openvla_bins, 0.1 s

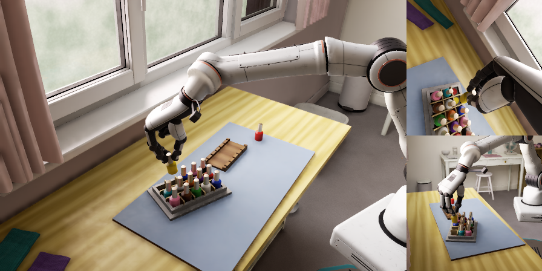R -98 57 1072, 9 80 60, -98 -4 21, 4, tips 21 53 176, 34 79 178, 9 77 177, -14 61 80, -31 59 72. Camera 782, 3 -84 -54

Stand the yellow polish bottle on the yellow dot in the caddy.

128 133 132 128 128 128 0 128 128 128 128 128 128 128 128 128 128 128 128 128 128 128
